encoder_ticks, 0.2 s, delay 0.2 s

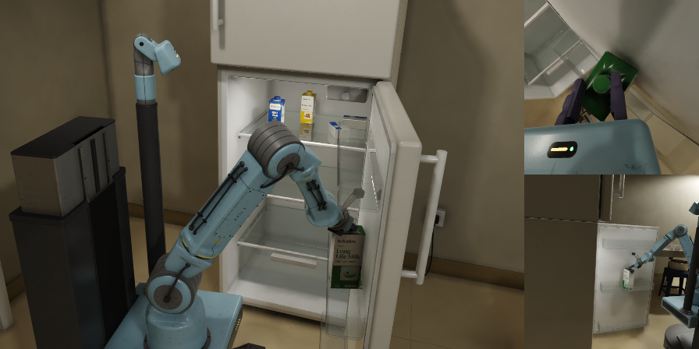R joints -5 30 43 123 20 -22 150, 474 379 705, 48 65 -59, 80 -60 1, 38. Torso joints 199. Base. Camera 416 -913 1401, -15 91 -39, 98 18 3
1994,2388,2540,3443,2274,1799,3754,38,199,0,0,2048

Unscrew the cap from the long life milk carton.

1802,2336,2371,3458,2569,1685,3757,39,199,0,0,2048
